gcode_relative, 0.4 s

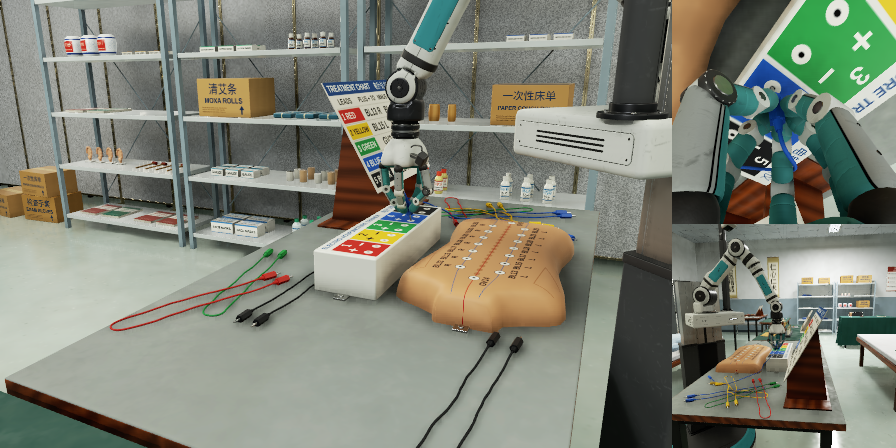R 386 318 110, 0 0 -100, 87 50 0, 6, tips 0 -22 142, 8 -5 146, 5 4 145, -4 2 144, -10 -5 146. Base. Camera -656 827 395, 91 -31 -27, -32 -95 -1

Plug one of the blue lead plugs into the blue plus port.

G91 G1 X-3.3 Y-1.4 Z-6.0 A0.0 B0.0 C0.0 S27.1
